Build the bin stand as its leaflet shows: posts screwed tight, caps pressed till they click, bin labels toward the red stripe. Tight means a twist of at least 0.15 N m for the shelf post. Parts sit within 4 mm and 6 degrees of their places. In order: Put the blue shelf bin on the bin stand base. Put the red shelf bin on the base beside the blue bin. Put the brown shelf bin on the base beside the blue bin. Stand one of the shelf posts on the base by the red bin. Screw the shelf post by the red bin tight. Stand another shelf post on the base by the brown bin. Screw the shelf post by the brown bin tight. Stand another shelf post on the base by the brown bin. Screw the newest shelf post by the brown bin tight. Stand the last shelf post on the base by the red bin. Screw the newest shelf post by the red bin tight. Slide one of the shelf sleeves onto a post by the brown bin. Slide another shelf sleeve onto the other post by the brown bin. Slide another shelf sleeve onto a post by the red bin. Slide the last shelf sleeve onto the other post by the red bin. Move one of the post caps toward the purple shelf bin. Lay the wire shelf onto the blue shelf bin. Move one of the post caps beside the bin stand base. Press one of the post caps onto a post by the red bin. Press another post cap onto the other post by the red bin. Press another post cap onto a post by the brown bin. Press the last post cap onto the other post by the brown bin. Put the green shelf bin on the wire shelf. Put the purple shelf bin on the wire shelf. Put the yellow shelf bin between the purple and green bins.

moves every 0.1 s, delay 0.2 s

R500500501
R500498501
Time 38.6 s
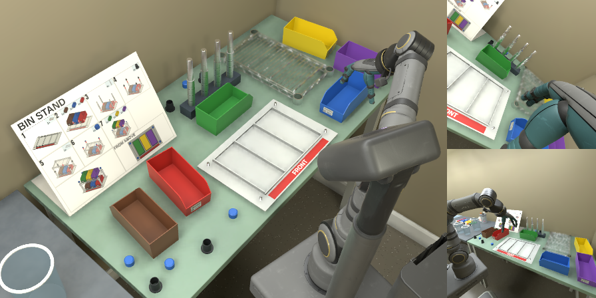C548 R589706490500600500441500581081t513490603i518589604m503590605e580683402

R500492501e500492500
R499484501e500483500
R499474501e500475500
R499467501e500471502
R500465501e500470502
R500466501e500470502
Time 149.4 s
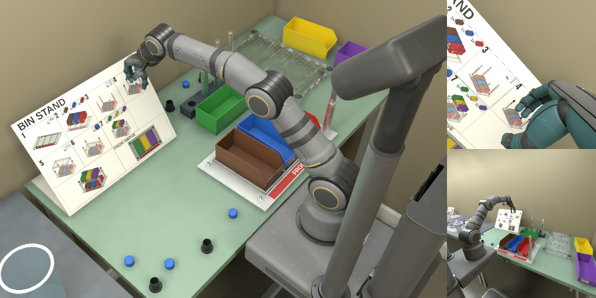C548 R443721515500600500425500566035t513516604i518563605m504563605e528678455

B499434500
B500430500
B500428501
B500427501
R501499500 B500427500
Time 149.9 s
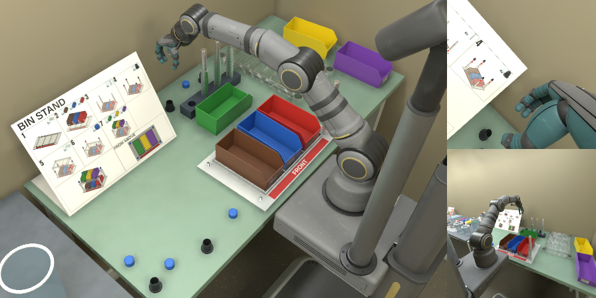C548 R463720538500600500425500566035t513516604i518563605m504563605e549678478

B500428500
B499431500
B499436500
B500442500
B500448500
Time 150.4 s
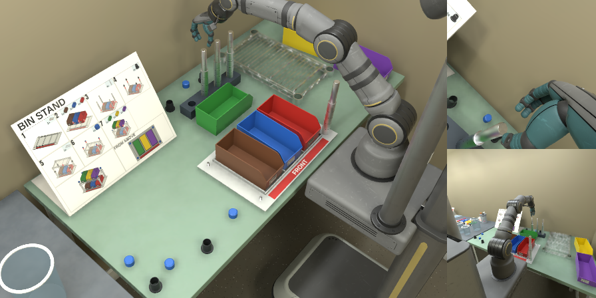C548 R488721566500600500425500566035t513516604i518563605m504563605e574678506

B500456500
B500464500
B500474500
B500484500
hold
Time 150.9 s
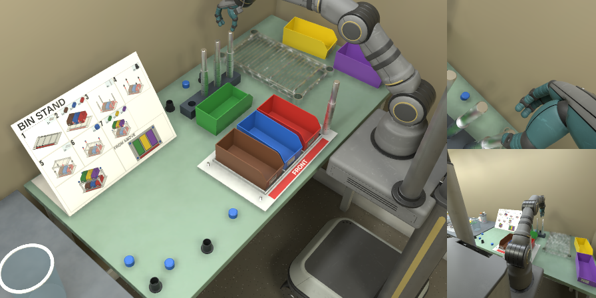C548 R505720585500600500425500566035t513516604i518563605m504563605e590678525

hold
hold
hold
hold
hold
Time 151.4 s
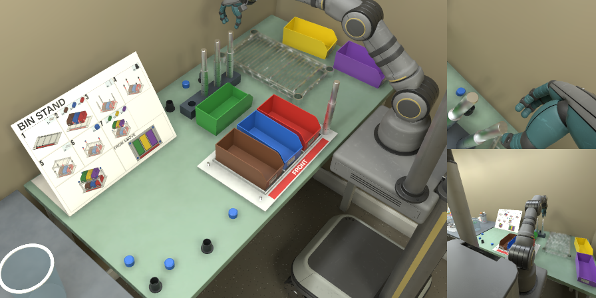C548 R507721588500600500425500566035t513516604i518563605m504563605e593678528

hold
R500500500
R499501500
hold
hold
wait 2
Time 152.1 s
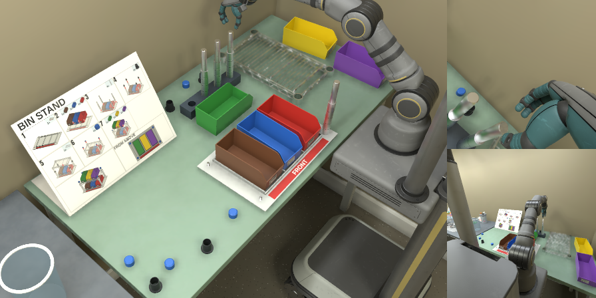C548 R507721588500600500425500566035t513516604i518563605m504563605e593678528

R501518501
R501535501499500500500
R501549501
R501551501
R501548500
R501543500
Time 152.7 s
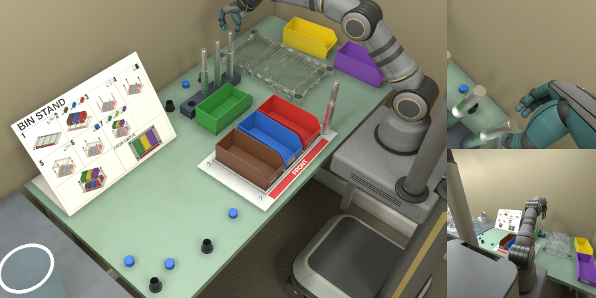C548 R507729588500600500425500566035t513516604i518563605m504563605e592678528

R501532500
R500520500
hold
R500504500
hold
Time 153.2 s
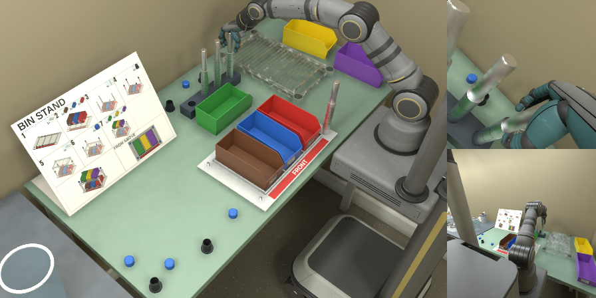C548 R507744588500600499425500566035t513516604i518563605m504563605e591680529

hold
R501500501
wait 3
Rt500504500i500495500m500495500
hold
Ri500495500
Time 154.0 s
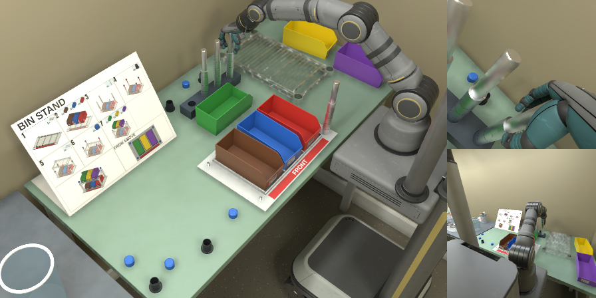C548 R507745588500600500425500566035t513516604i518563605m504563605e591681529

Rt500503500i500495500m500495500
Rt500503500i500495500m500495500
Ri500495500
Rt500503500i500494500m500495500
Rt500503500i500495500m500495500
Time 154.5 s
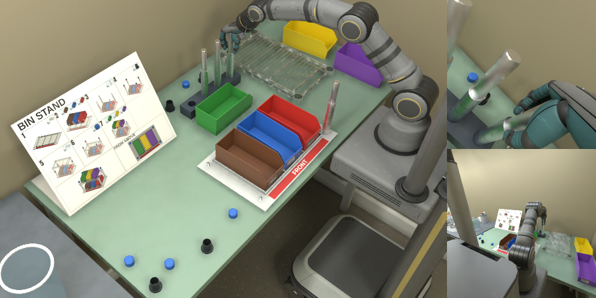C548 R507745588500600500425500566024t513520604i518556605m504556605e591681529

Rt500504500i500494500m500495500
Rt500499500i500494500m500495500
Ri500499499m500495500
Ri500500499m500495500
Rt500502500i500499499m500499500
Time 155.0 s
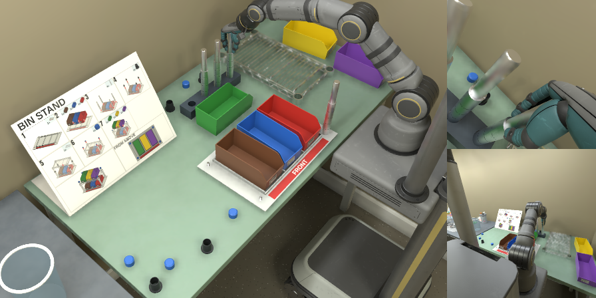C548 R507745588500600500425500566015t513522604i518550606m504550605e591681529

Rt500507499i500494499m500500499
Rt500510498i500492498m500499498
Rt500508499i500493499
R501496500t500508498i499494498m500497499
R501490500t501508498
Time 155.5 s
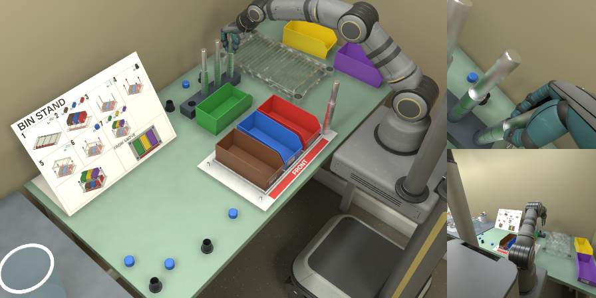C548 R507745588500600500425500566013t513522604i518548605m504548605e591681529

R500479500
R500466500
R501453498500499500500i500494498
R502441493500497500500t501510498i500493498
R504436482500491500500t501511497i499492497
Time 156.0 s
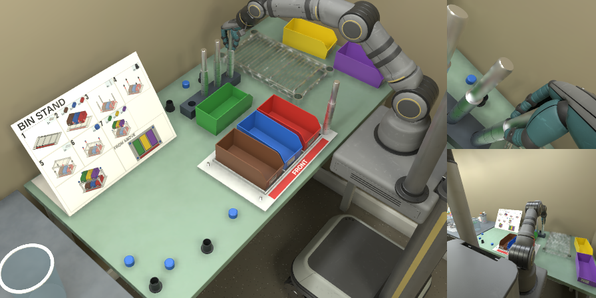C548 R507741588500600499425500566013t513522604i518547606m503547605e591680528

R506437467500483500500m500497498
R509445452500475500500
R511454441500469500500
R512464433500465500500
R513472427500462500500
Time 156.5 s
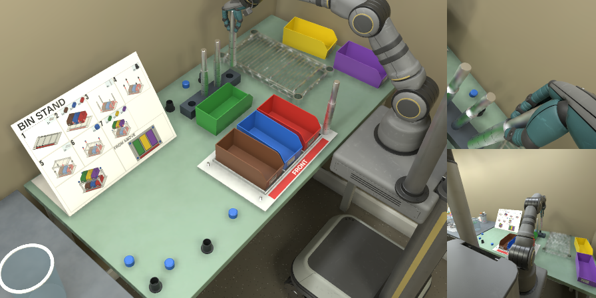C548 R508719580500600500416500554012t513522604i517547606m503547605e597673525

R513479425500461500500
R513484423500460500500
R513488423499460499500
R514491422499459499500
R514494422499459499500
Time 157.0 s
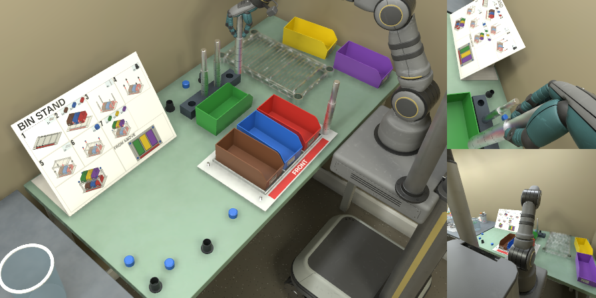C548 R513707552500600501400500509012t513523604i517547606m503547605e609663518

R514496422499459500500
R513498422499459500500
R513499422499459500500
R514501422499459500500
R514503421499459500500
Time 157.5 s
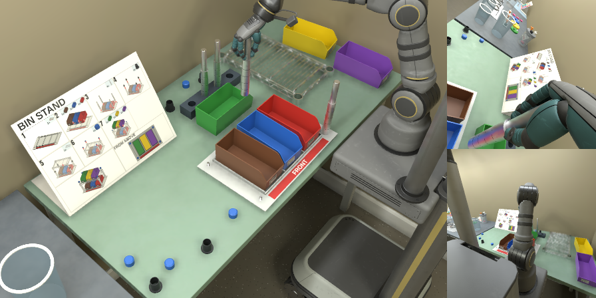C548 R517705522500600501410500456012t513523604i517547606m503547605e614660513

R514505422500459500500
R514507422500459499500
R513511424500460499500
R513515425499461500500
R513523428499462500500
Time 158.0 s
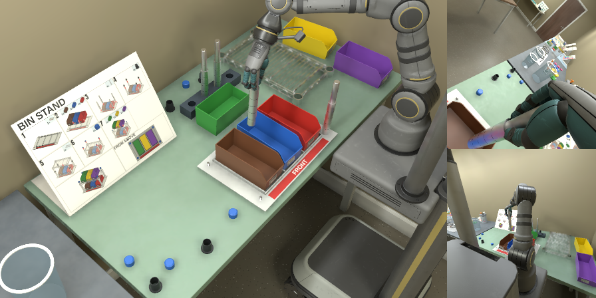C548 R522707492500600501446501416012t513523604i517547606m503547605e612660511

R513531432499464500500
R511541442499469500500i500491497m501498500
R508551457499477500500
R505555473499485500500
R504554487
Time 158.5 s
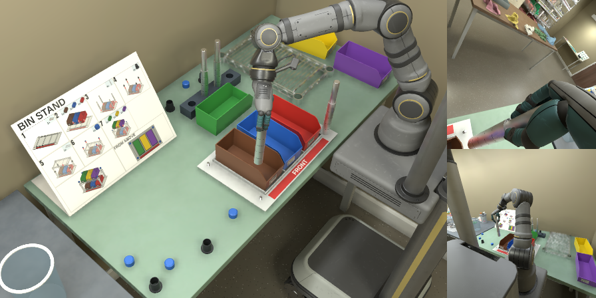C548 R527716464500600501493501400012t513523604i517547606m503547605e601665510

R502546495
R502537499
R501526501
hold
hold
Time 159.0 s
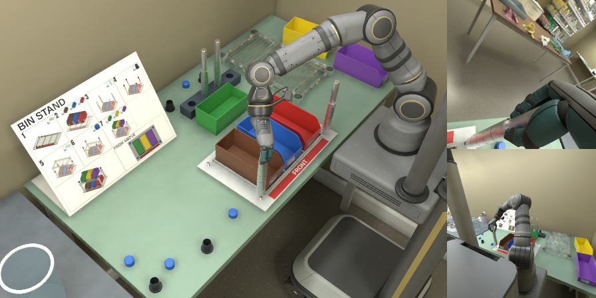C548 R528736457500600500507500400012t513523604i518547606m504548606e594670510

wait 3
R501499501
hold
R501499499
R502500498
hold
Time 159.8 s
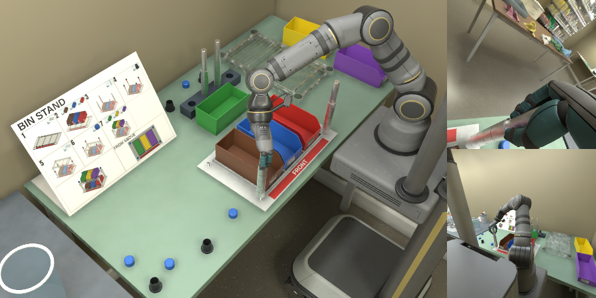C548 R528740457500600500506500400012t513523604i518547606m504548606e593671511

R502501499
R501501500
R501502501
R501503501
R501503501
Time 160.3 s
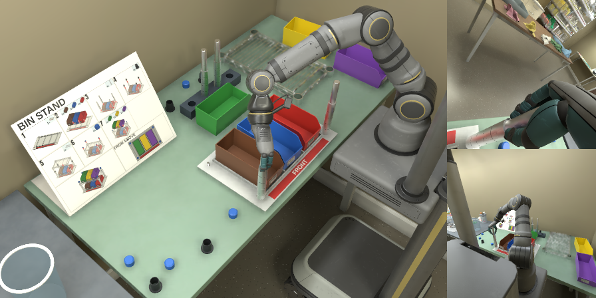C548 R529741456500600500506500400012t513523604i518547606m504548606e593671511

R501503501
R501503501
R501503502
R501504502
R502504503
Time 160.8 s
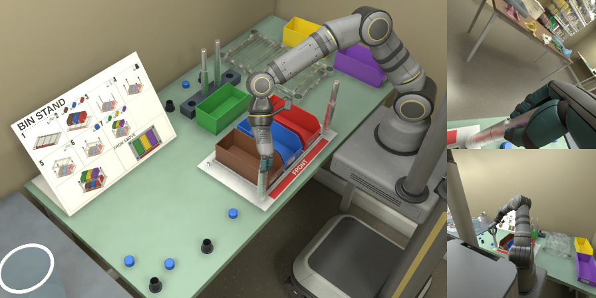C548 R529742456500600500506500400012t513523604i518547606m504548606e593671511

R502503502
Rt502510498i499491496m500497498
hold
hold
R501500501500507500500t503514497i499490496
R500499501500516500500
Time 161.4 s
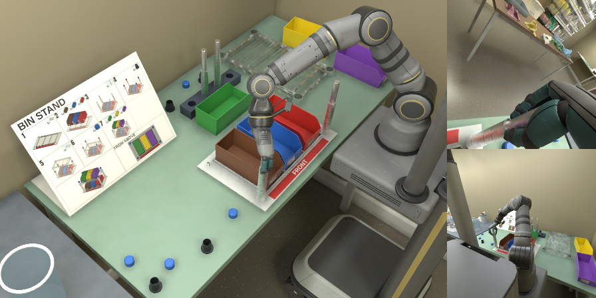C548 R529744456500600500506500400012t513522604i518546605m504547605e593671511

R500499501500535500500t503514496
R499499501500552500500m500497499
R499499501500564501500
R499500502500569501500
R499500502500564501500
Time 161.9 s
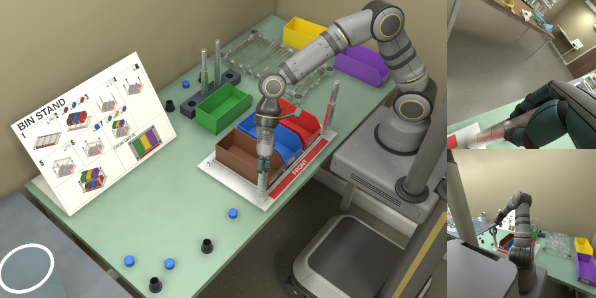C548 R529744456500600501470501405012t513523604i518546605m504548605e599666510

R499499502500556501500
R500499502499548501500
R500499502499544501500
R500499502499543501500
R500499502500543501500
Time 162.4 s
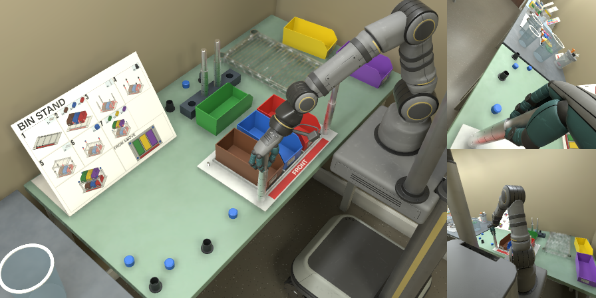C548 R528744456501600501411501455011t512523604i519547605m504548605e613659498

R500499502500546501500t504512497i498488495m500495498e503502476
R499499503501555502500
R499499503501564502500
R500498504501570502500
R501498504501573502500
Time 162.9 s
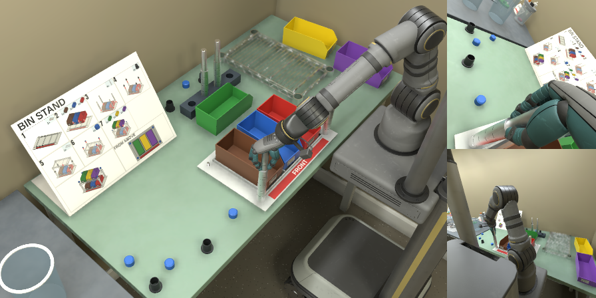C548 R528744457502600499401502515012t513524604i517547606m503548605e616659489

R502499503502574501500
R502499503502574501500
R503499502501573500500
R503499502500573500500
R503499501500573500500
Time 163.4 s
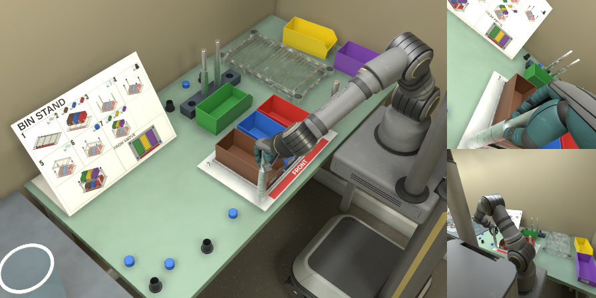C548 R528744458500600500457500590012t514523604i517547605m503547605e606667475

R503499501500566500500
R503499501500546499500
R502499501500525499500
hold
Rt501513497m500498499
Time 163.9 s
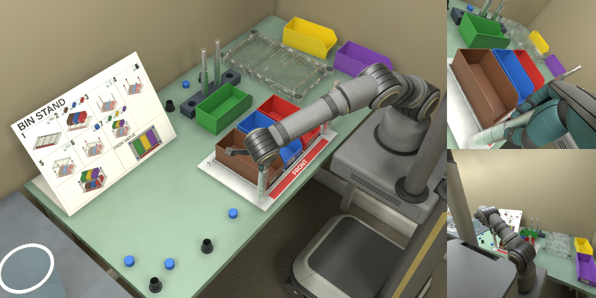C548 R529744458499600500540500592012t514523604i517547605m503547605e591683467

hold
hold
R501495499500494500500t501509498i500492497
R501491498500487500500t500502500i500498500m500499500
R501491497500476500500t500499500i500501500m500501500
R501492498500465500500t500498500i499501500m500501500
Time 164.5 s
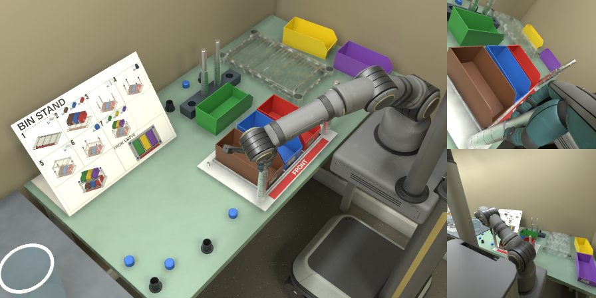C548 R529744458500600500543500590012t514523605i517547606m503547605e590685467

R500496499500450500500t500497500i499500499m500502500
R500498500500437500500t500497500i500500499m500503500
R500498500500428500500t499495499i500506498m500509499
R501499500500424500500t499498499i500508498m500509499
R501499500500422500500t499500500i500508499m500507500
